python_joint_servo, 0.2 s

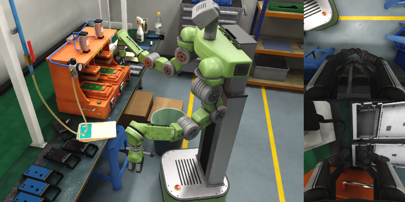R joints 48 37 38 41 56 -136 -155, 500 -634 55, 18 -7 -98, -92 34 -19, 20, tips 18 -18 146, 18 17 147, -18 18 146, -18 -18 146. L joints 23 -27 86 57 69 -159 -63, 431 342 -8, 0 0 -100, 34 94 0, 0, tips 18 8 146, 18 -5 146, -18 -6 146, -18 7 146. Torso joints 506. Base. Camera 475 1178 1010, -11 -80 -58, -99 12 2
right.servo_j([0.843, 0.642, 0.672, 0.720, 0.983, -2.370, -2.708])
right.gripper.move(0.020)
right.move_thumb(0.018, -0.018, 0.146)
right.move_index(0.018, 0.017, 0.147)
right.move_middle(-0.018, 0.018, 0.146)
right.move_ring(-0.018, -0.018, 0.146)
left.servo_j([0.395, -0.463, 1.506, 0.999, 1.211, -2.768, -1.106])
left.gripper.move(0.000)
left.move_thumb(0.018, 0.008, 0.146)
left.move_index(0.018, -0.005, 0.146)
left.move_middle(-0.018, -0.006, 0.146)
left.move_ring(-0.018, 0.007, 0.146)
torso.move(0.506)
base.move(0.000, 0.000, 0.000)

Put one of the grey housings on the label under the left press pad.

right.servo_j([0.841, 0.649, 0.631, 0.729, 0.950, -2.326, -2.740])
right.gripper.move(0.021)
right.move_index(0.018, 0.018, 0.147)
left.move_thumb(0.018, 0.006, 0.144)
left.move_index(0.018, -0.001, 0.145)
left.move_middle(-0.018, -0.004, 0.145)
left.move_ring(-0.018, 0.003, 0.144)
